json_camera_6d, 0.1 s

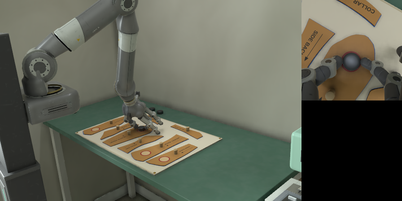R -50 127 1666, 25 69 68, 93 3 -37, 36, tips 0 -31 176, 30 96 175, 0 28 178, -30 98 175. Base. Camera 660, -8 -95 -31
{"arm": {"position": [-0.050, 0.127, 1.666], "rotation": [0.273, -0.725, 0.632, 0.929, 0.028, -0.369], "gripper": 0.036, "thumb": [0.000, -0.031, 0.176], "index": [0.030, 0.096, 0.175], "middle": [0.000, 0.028, 0.178], "ring": [-0.030, 0.098, 0.175]}, "base": [0.000, 0.000, 0.000]}

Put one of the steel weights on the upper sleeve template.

{"arm": {"position": [-0.050, 0.128, 1.666], "rotation": [0.275, -0.725, 0.631, 0.930, 0.033, -0.367], "gripper": 0.046, "thumb": [0.000, -0.037, 0.176], "index": [0.030, 0.103, 0.172], "middle": [0.000, 0.034, 0.178], "ring": [-0.030, 0.102, 0.173]}, "base": [0.000, 0.000, 0.000]}
